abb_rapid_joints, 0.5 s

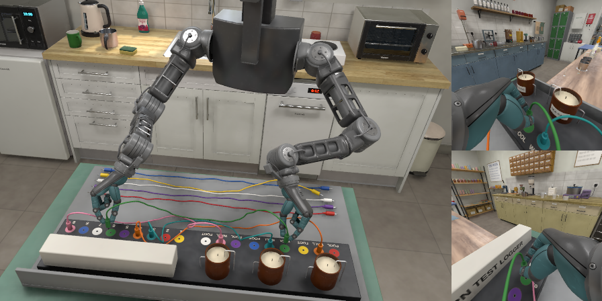R joints 48 20 -36 72 2 -69 98, 772 -246 109, 50 27 -82, 51 -86 3, 2, tips 15 35 124, 16 59 125, 7 45 62, -10 43 56. L joints 49 40 -56 97 12 -88 125, 665 265 107, 53 -18 -83, -34 -94 -1, 2, tips 16 -35 124, 16 -59 125, 6 -45 63, -10 -44 55. Torso joints 492. Base. Camera 1387 269 899, -78 -21 -59, -28 96 3
T_ROB_R: MoveAbsJ [47.8,20.4,-35.8,71.5,2.4,-69.5,97.9], vmax, fine, tool0;
T_ROB_R: g_MoveTo 2.3;
T_ROB_R: Set_thumb [14.9,34.8,124.1];
T_ROB_R: Set_index [16.4,58.7,125.4];
T_ROB_R: Set_middle [6.8,45.5,62.4];
T_ROB_R: Set_ring [-9.9,42.8,55.8];
T_ROB_L: MoveAbsJ [49.2,40.1,-55.9,97.2,12.4,-87.6,124.9], vmax, fine, tool0;
T_ROB_L: g_MoveTo 1.8;
T_ROB_L: Set_thumb [15.9,-35.0,124.0];
T_ROB_L: Set_index [15.7,-58.8,125.1];
T_ROB_L: Set_middle [6.3,-44.8,62.6];
T_ROB_L: Set_ring [-9.9,-43.5,55.4];
Set_torso [492.4];
Set_base [0.0,0.0,0.0];

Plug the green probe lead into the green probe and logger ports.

T_ROB_R: MoveAbsJ [47.5,20.3,-34.9,71.1,4.3,-69.5,97.4], vmax, fine, tool0;
T_ROB_R: g_MoveTo 0.3;
T_ROB_R: Set_thumb [16.0,43.1,121.3];
T_ROB_R: Set_index [17.7,49.0,122.3];
T_ROB_R: Set_middle [6.8,44.7,63.1];
T_ROB_R: Set_ring [-9.9,42.5,55.4];
T_ROB_L: MoveAbsJ [48.6,39.8,-56.6,96.9,10.7,-87.0,125.6], vmax, fine, tool0;
T_ROB_L: g_MoveTo 0.2;
T_ROB_L: Set_thumb [16.5,-45.0,121.0];
T_ROB_L: Set_index [16.8,-49.3,122.1];
T_ROB_L: Set_middle [6.3,-44.8,62.9];
T_ROB_L: Set_ring [-9.9,-43.6,55.5];
Set_base [-0.1,0.0,0.0];
